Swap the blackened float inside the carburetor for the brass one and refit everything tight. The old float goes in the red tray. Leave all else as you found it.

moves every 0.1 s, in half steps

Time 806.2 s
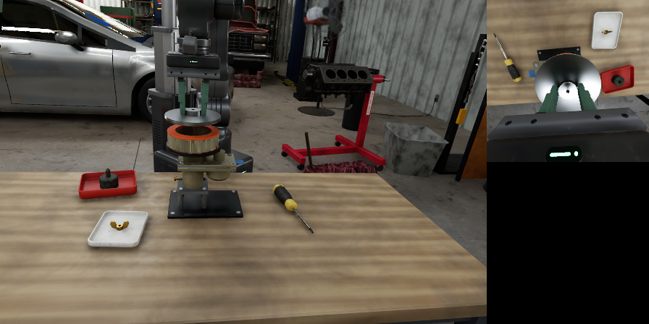C522 R477549439500600500401500487035e483464528

hold
hold
hold
R501500502
R503500501
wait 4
R501500502
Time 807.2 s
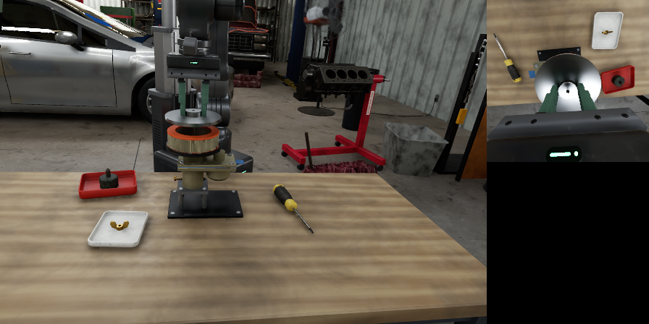C522 R477549439500600500401500487035e483464527

R501504502
R501506502
R499508503
R499508503
R501508502
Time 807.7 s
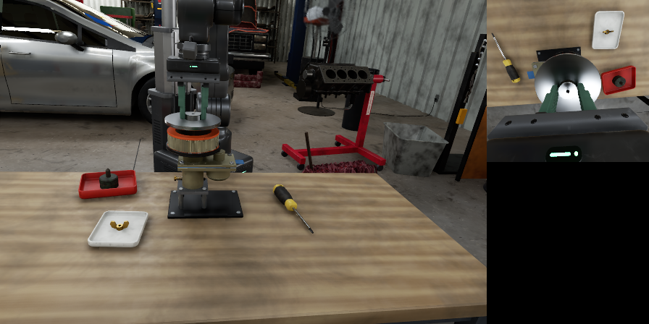C522 R477551439500600500401500487035e483465527

R501508502
R501508502
R501508502
R502508504
R502508504
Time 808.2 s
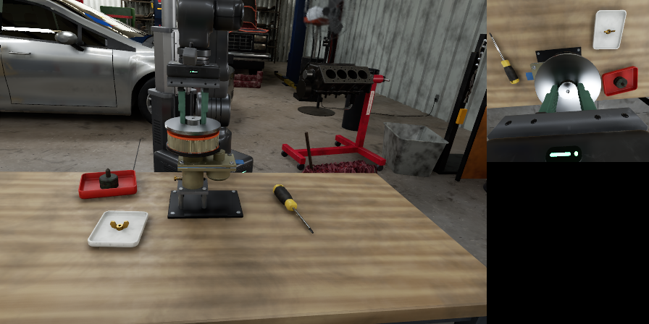C522 R477554439500600500401500487035e483465526

R501508502
R500510500
R501510502
R501508502
R501506502
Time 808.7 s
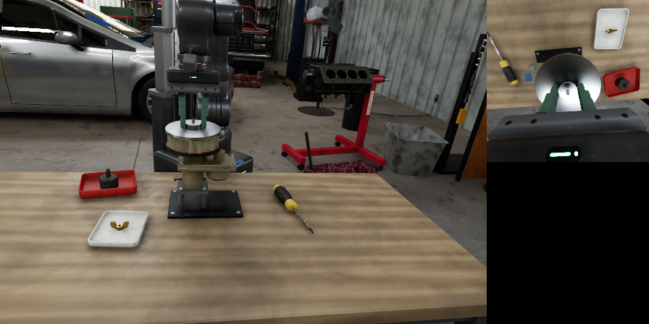C522 R477556439500600500401500487035e483465525

hold
hold
R501502502500500500517
hold
hold
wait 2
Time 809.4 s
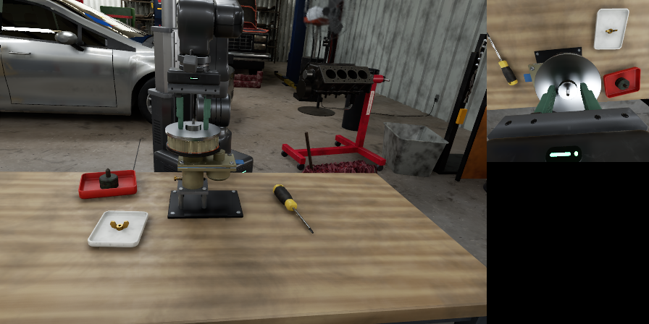C522 R477557439500600500401500487052e483465525

hold
R501496502
R498472501
R494448496
R482446484
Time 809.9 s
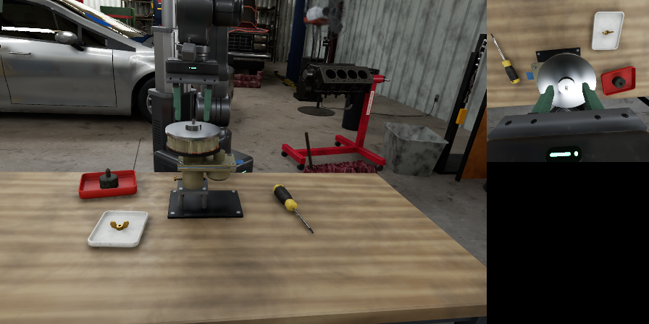C522 R476552438500600500401500487052e483465526

R465464468
R441492446500502500500
R423518430
R413536424500502500500
R414548426500502500500
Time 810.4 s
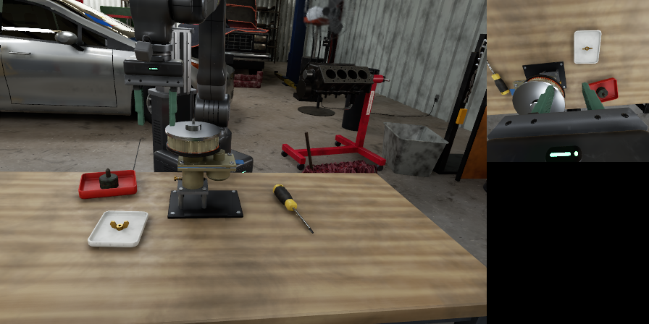C522 R458552421500600500401500488052e479468511

R423564430
R432582439498502501500
R447600452
R461612465
R478616482
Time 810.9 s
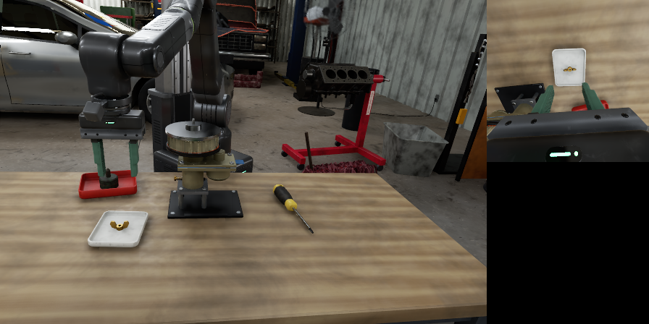C522 R442578408501600500401501489052e472479488

R490610494
R500586500
R503558501
R501528502
R501508502
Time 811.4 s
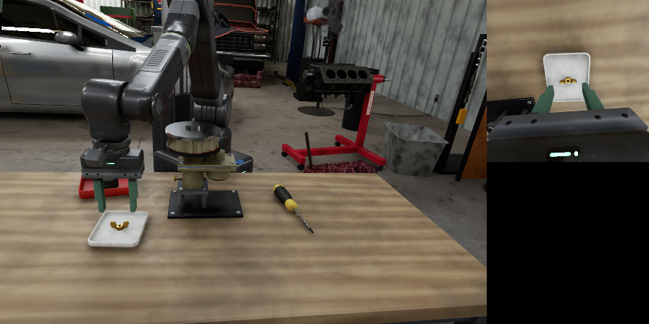C522 R442595407500600500401500489052e470485479

hold
hold
R501524502
R501548502
R501554502
R501542502500500500500
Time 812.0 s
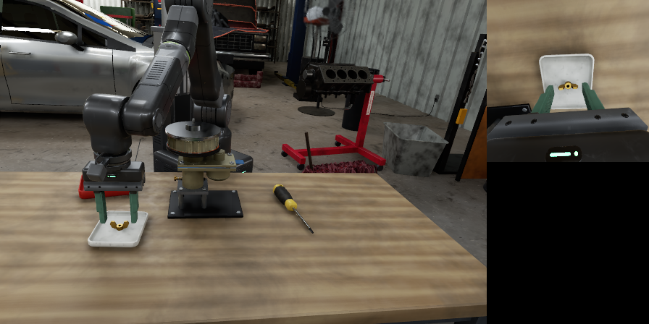C522 R442603407500600500401500489052e469488476

R501524502
R501508502
hold
R499498503500500500460
R499498503500500500460
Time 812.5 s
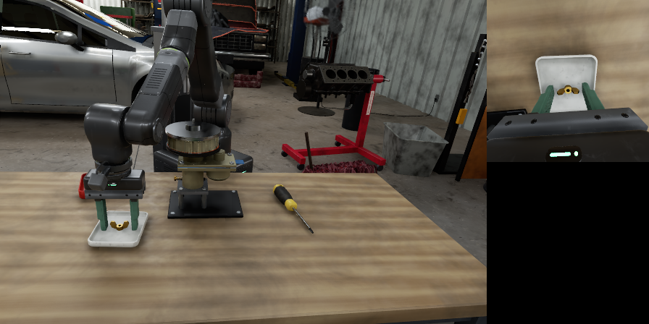C522 R442606407500600500401500489052e469489474

R501498502500500500460
hold
R501498502500500500490
R501498502500500500490
R501498502500500500490
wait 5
R501472502
R502442504
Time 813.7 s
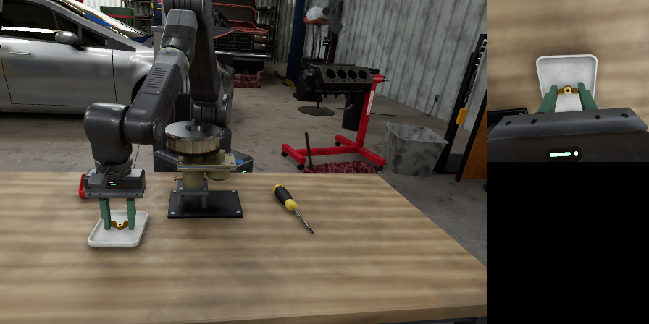C522 R442604407500600500401500489038e469489475

R506410508
R513392514
R520386519500492500500
R527394525500480500500
R528414527500454500500
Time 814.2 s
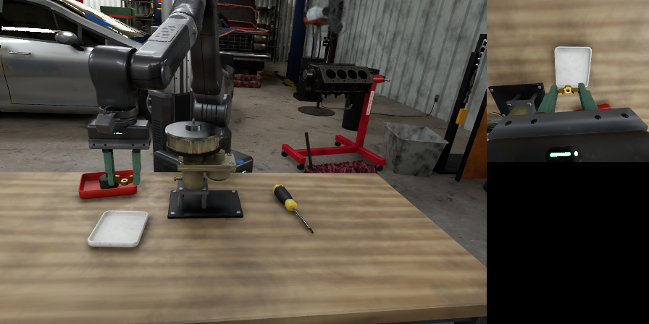C522 R446577411500600500402500483038e473478490

R528432527500428500500
R528444527500416500500
R531446528500414500500
R533446533500414500500
R537448536500412500500
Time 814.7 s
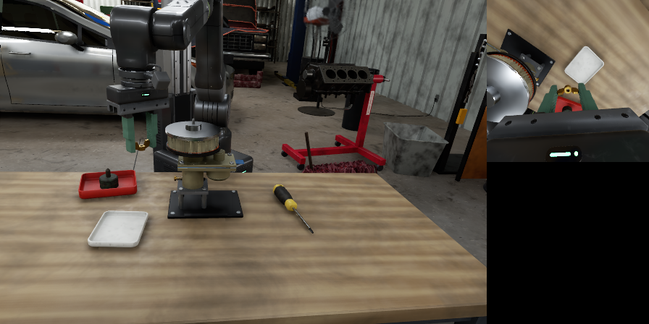C522 R454561418500600499439500421038e477471502

R539450537501412502500
R542452538501414502500
R543454539502414499500
R543454539502412499500
R543452539500412500500
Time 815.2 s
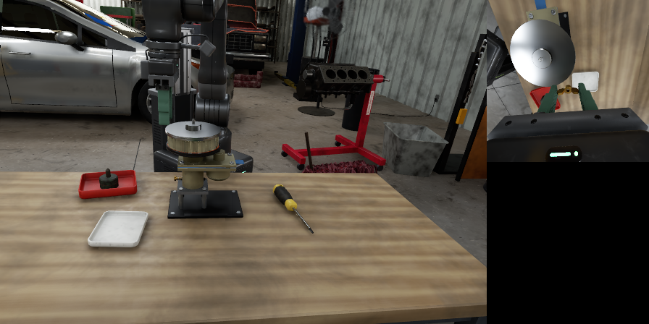C522 R465549428500600500516500401038e481467516

R543452539500414500500
R540458538502416499500
R537468536502420499500
R531486528499436498500
R523504520499454498500
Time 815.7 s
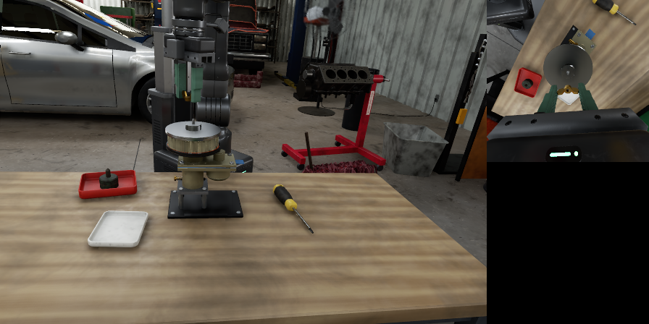C522 R475540437500600500578500438038e482464528

R513522514500476500500
R508532507
R504524505
hold
hold
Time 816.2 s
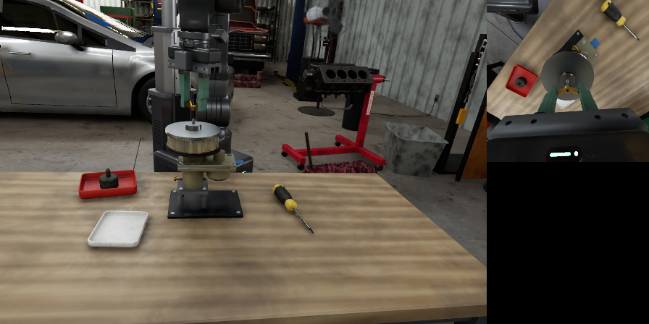C522 R477545438500600500584500446038e483464528

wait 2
R499500503
R499504503
R501508502
R501510502
R501510502
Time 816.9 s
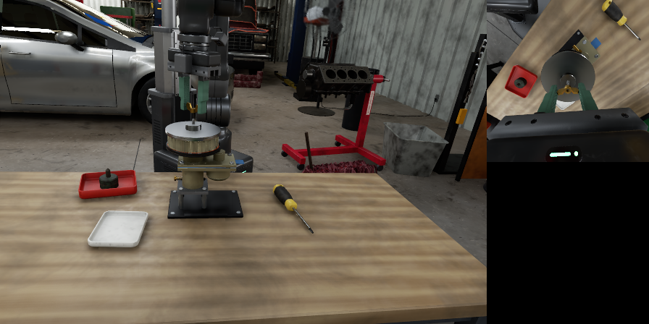C522 R477547439500600500584500446038e483464528

R501510502
R501510502
R501510502
R501510502
R501510502
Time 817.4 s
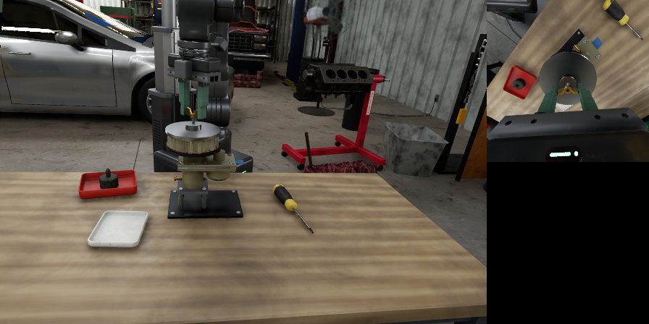C522 R477550439500600500584500446038e483464527

R501510502
R501510502
R501510502
R501508502
hold
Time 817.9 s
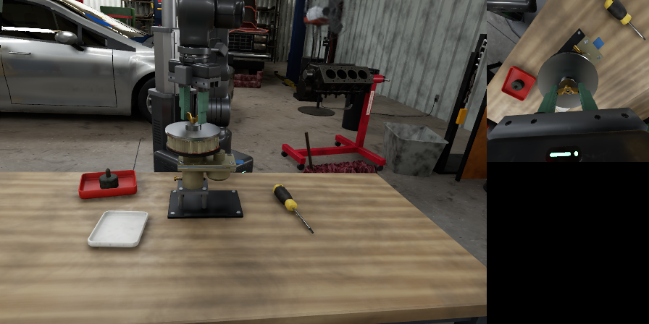C522 R477552439500600500584500446038e483465526

hold
R501500502500534500500
R501500502500568500500
R501500502500586500500
R501500502500590500500
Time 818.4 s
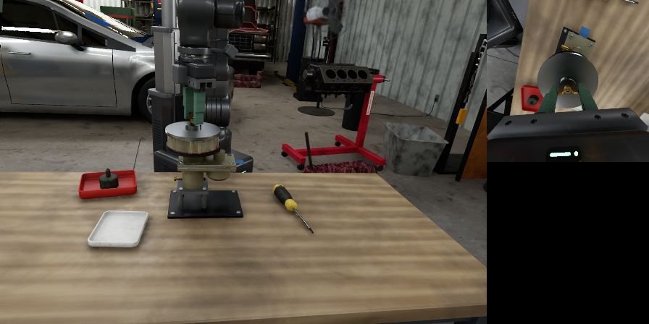C522 R477552439500600500549500413038e483465526

R501500502500590500500
R501500502500590500500
R499500503500588500500
R499502503500580500513
R499502503500550500500
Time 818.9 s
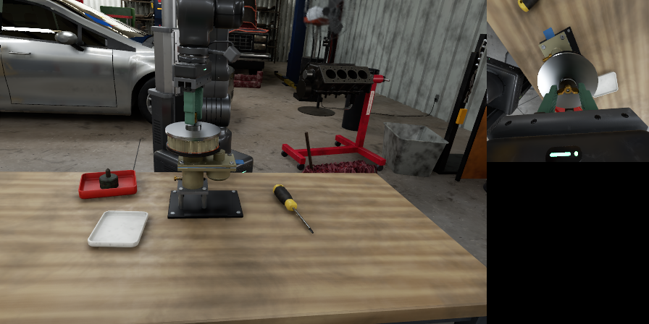C522 R477553439500600500474500403038e483465526

hold
R501500502
R504496500
R515486495
R524478484
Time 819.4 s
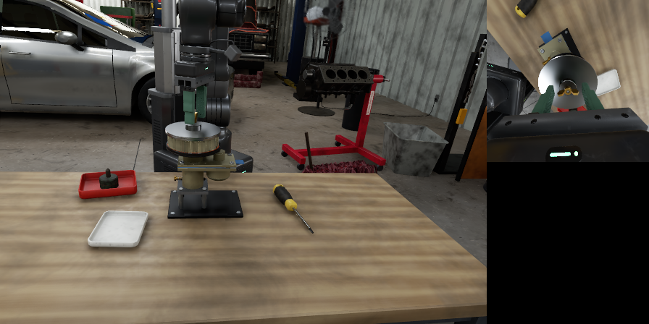C522 R479551438500600500471500404051e483465526

R518482463
R506494446
R487500449
R469500468
R455498493
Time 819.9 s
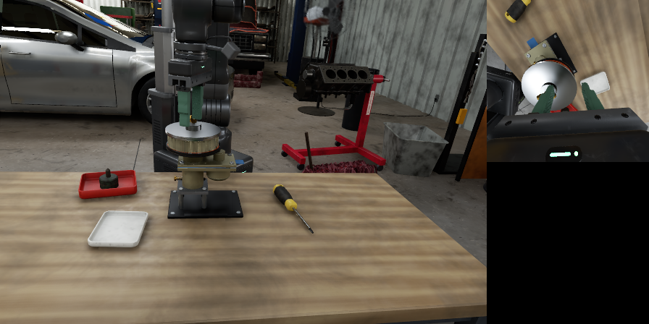C522 R476550427500600501471501404052e484467516

R453500513
R462498531
R480498542
R508498540
R531500532
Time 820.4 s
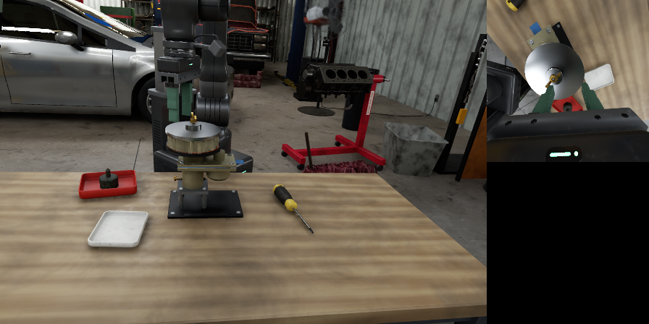C522 R471550435500600500471500404051e482465522

R545500512
R549500492
R540500472
R520500462
R491500462
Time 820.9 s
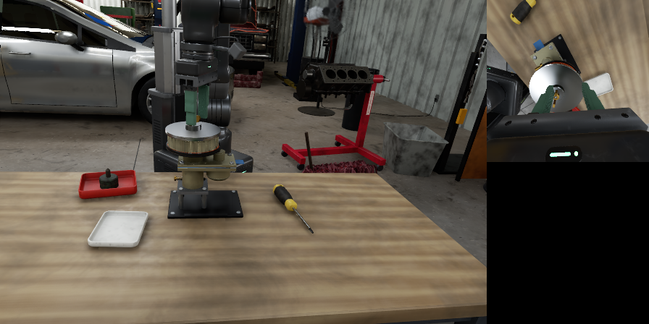C522 R480550431500600501471500404052e484466519

R468500473
R453498494
R451498514
R464498532
R485498543
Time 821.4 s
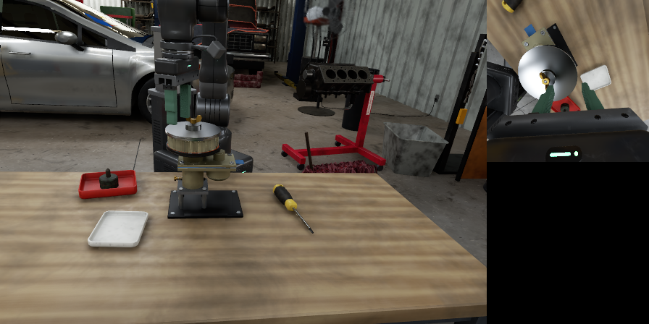C522 R470550431500600500471500404051e482466518

R511498541
R532500531
R548500508
R549500492
R535500490
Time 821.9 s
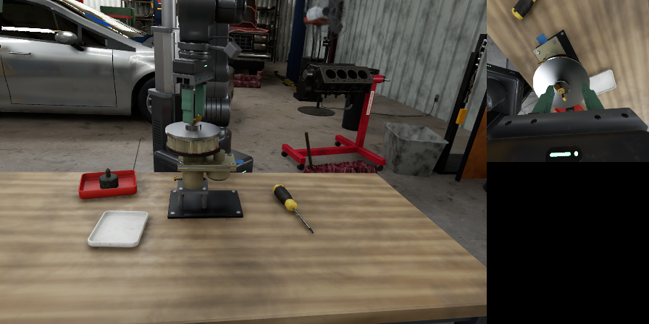C522 R479550434500600500471500404051e483465523

hold
hold
hold
R500498500
R501498497
R503500483
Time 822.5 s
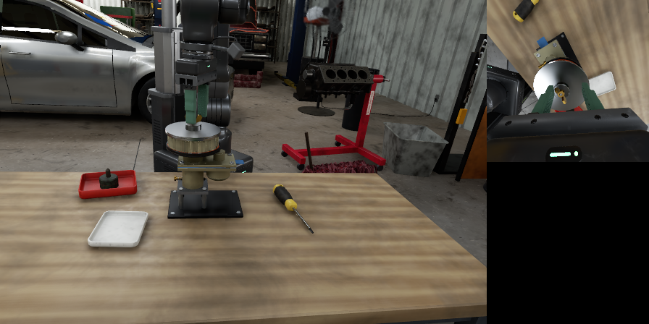C522 R480550434500600500471500404052e484465522

R503500465
R487500464
R466500474
R453500498
R453498518
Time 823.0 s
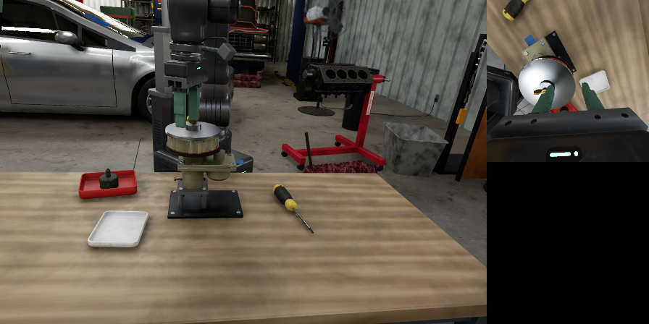C522 R474550427500600500471501404051e483467516

R468498535
R487498544
R514500540
R535498528
R549498506
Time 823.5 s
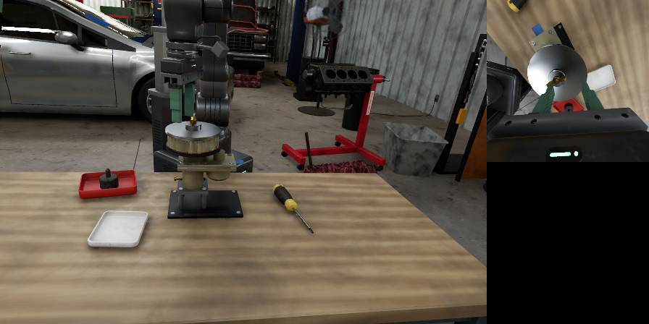C522 R472550435500600500471500404051e482465524

R549500488
R536502468
R514500460
R484500466
R463498478
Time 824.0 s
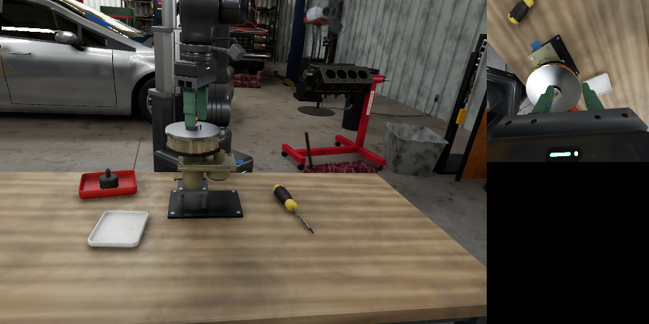C522 R480550429500600501471500404052e484467517

R451498499
R452498520
R469500537
R492498544
R520498537
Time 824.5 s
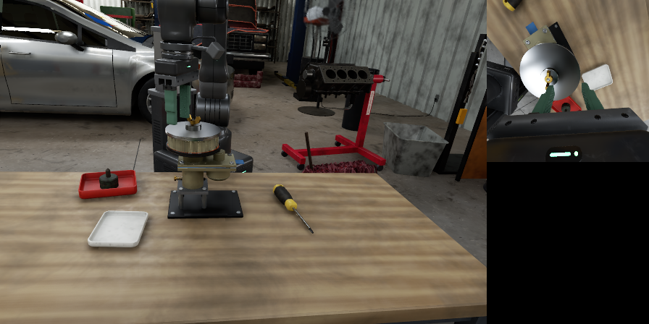C522 R470551432500600500471500404051e482466521

R539498526
R548500504
R549500486
R534500478
R514500487
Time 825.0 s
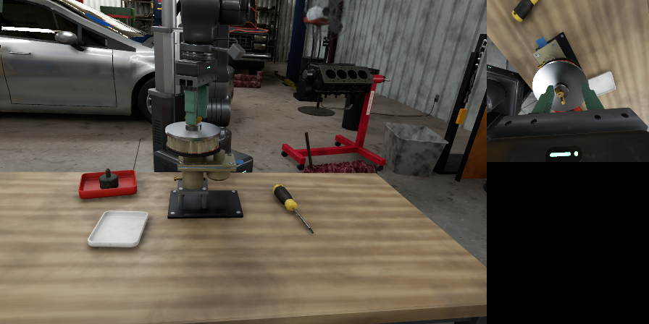C522 R480551433500600501471500404052e484466521

R498500510
R493500532
R488504536
R482508528
R487512515
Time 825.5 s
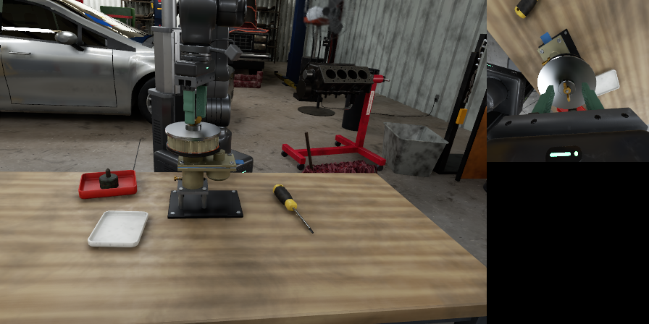C522 R478552438500600500471500404051e483465526

R494510505
hold
hold
R501500502500500500460
R501500502500500500460
R501500502500500500460
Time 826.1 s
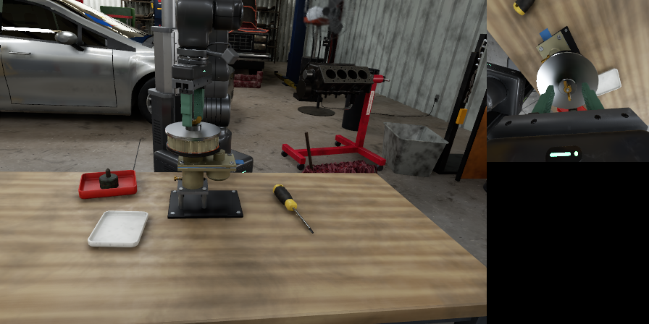C522 R477553439500600500471500404051e483465526

hold
R501498502500500500463
hold
hold
hold
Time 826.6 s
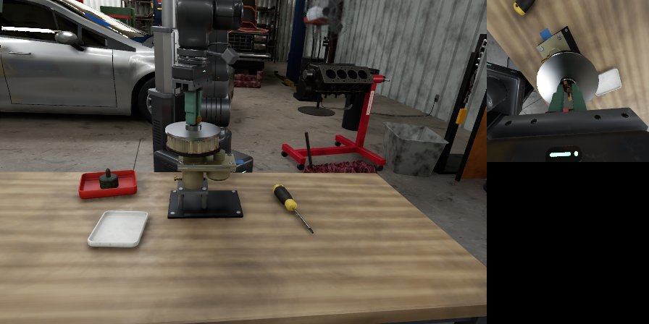C522 R477553439500600500471500404014e483465526

hold
hold
R501498502500532500500
R501498502500564500500
R501498502500576500500
R500498500500578500500
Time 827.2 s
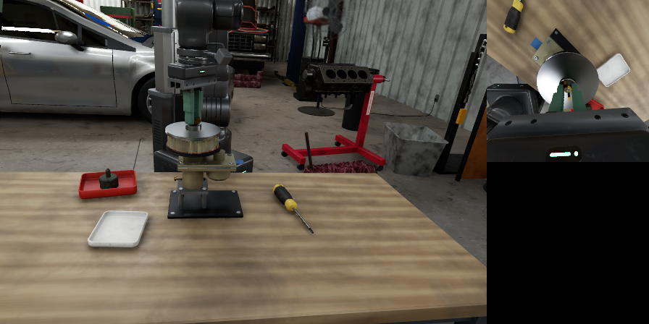C522 R477553439500600500438501421014e483465526

R500498500500578500500
R500498500498576501500
R500498500498576501500
R500498500500578500500
R500498500500578500500
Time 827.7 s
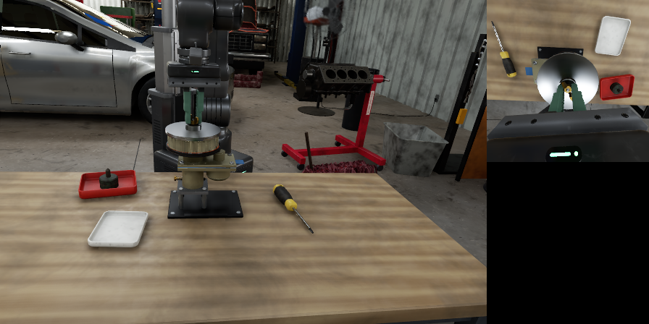C522 R477553439500600500402500481013e483465526

R500498500500578500500
R500498500500578500500
R500498500500574500500
R500498500500556500500
R500498500500538500500
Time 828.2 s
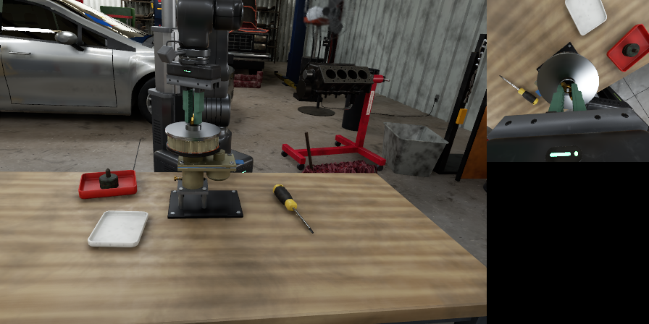C522 R477553439501600500410500544013e483465526

R501500502500498500500
hold
hold
hold
hold
R501500502500512500500
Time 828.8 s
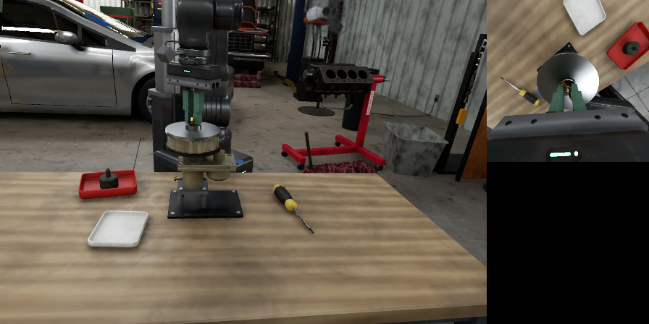C522 R477553439501600500410500543013e483465526

R501500502500526500500
R501500502500532500500
R501500502500532500500
R501500502500520500500
R501500502500508500500
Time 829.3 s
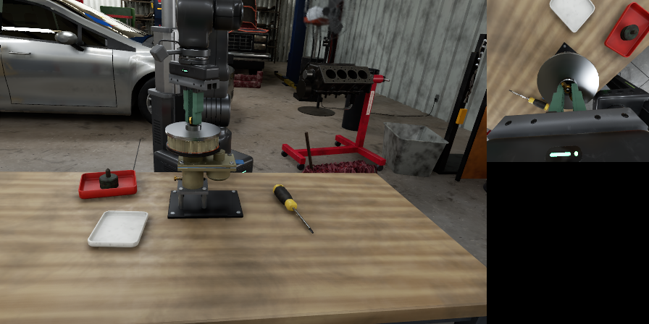C522 R477553439501600500422500563013e483465526

hold
hold
R501500502500514500500
R501500502500528500500
R501500502500532500500
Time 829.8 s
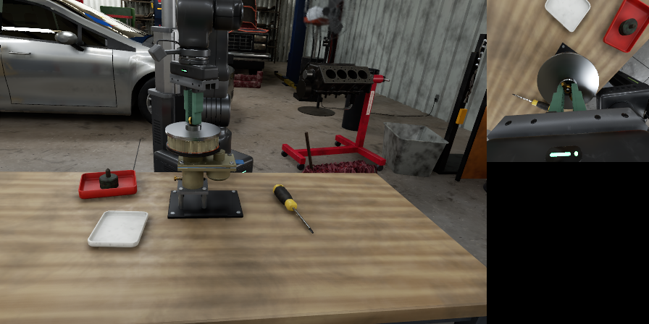C522 R477553439501600500427500568013e483465526

R501500502500530500500
R501498502500520500500
hold
hold
hold
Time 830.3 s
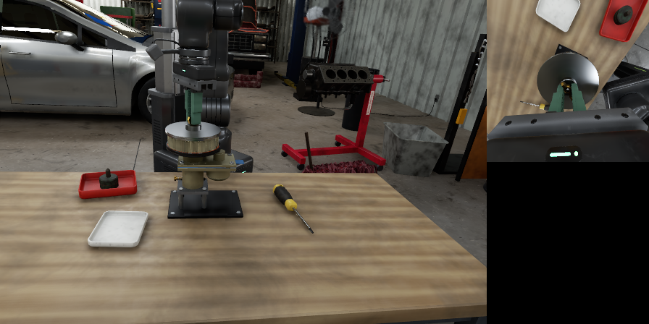C522 R477553439501600500440500580013e483465526

R501500502500518500500
R501500502500532500500
R501500502500540500500
R501500502500540500500
R501500502500540500500
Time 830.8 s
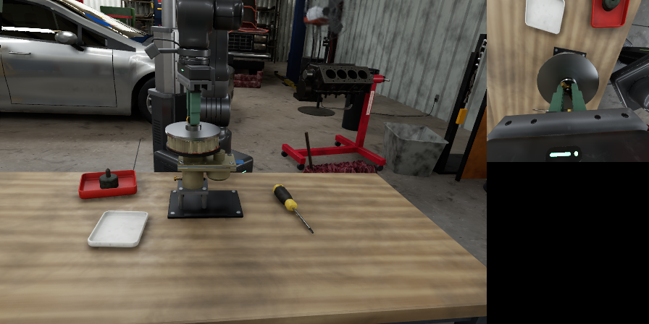C522 R477553439500600500464500593013e483465526

R501498502500540500500
R501498502500540500500
R501500502500500500500
hold
hold
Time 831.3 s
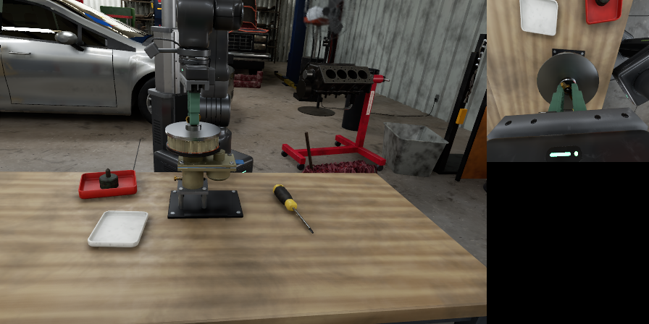C522 R477553439500600500472500596013e483465526

hold
hold
R501498502500504500538
hold
hold
R501500502500502500500
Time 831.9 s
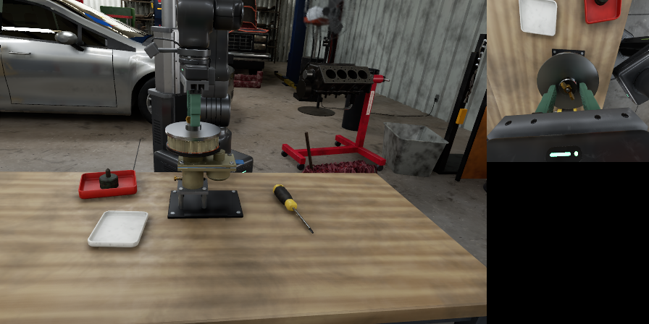C522 R477553439500600500473500596051e483465526

hold
hold
R501498502
R501484502
R501464502
R501438502498500501500
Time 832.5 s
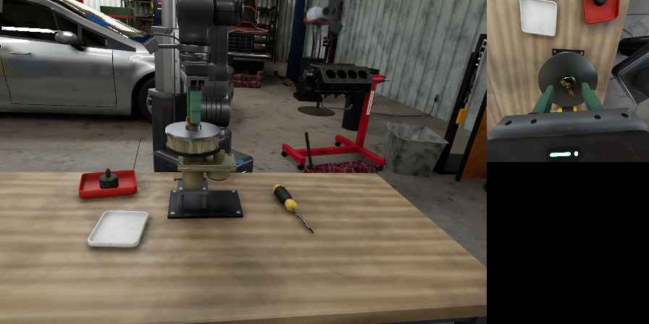C522 R477550439500600500473500596051e483465527

R501414502498500501518
R501404502
R500408500
R500426500
R501446502
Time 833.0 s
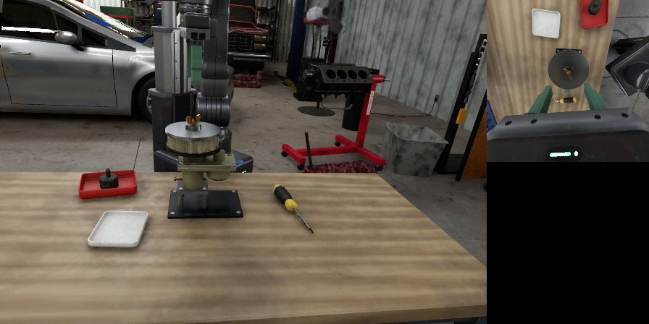C522 R477529439500600499473501596060e482464531

R501468502
hold
hold
hold
hold
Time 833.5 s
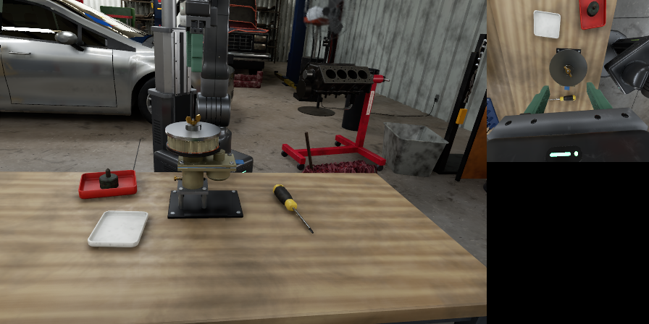C522 R477523439500600499473501596069e482464531

hold
hold
hold
hold
hold
